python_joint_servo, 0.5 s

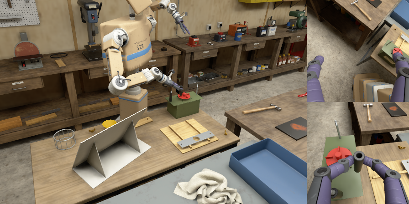R joints 29 43 -60 124 -17 -45 151, 410 -94 239, 64 53 -55, 63 -77 -1, 12, tips 0 -13 146, 0 15 146. L joints 64 122 -30 140 -57 24 -131, 295 428 496, 65 -19 -73, -2 -97 24, 126, tips 0 75 146, 0 -74 147. Torso joints 731. Base. Camera 755 -1467 924, -32 81 -49, 93 37 1
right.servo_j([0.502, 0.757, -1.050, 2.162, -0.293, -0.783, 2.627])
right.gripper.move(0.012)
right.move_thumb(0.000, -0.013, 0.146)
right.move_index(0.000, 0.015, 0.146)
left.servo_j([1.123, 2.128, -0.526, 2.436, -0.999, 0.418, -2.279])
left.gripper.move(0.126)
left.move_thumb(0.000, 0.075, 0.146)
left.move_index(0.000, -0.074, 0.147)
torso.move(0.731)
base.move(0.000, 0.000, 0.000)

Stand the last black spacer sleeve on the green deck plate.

right.servo_j([0.667, 0.295, -0.975, 1.860, -0.511, -0.984, 2.671])
right.gripper.move(0.000)
right.move_thumb(0.000, 0.001, 0.139)
right.move_index(0.000, -0.007, 0.135)
left.servo_j([1.131, 2.132, -0.533, 2.439, -0.997, 0.421, -2.281])
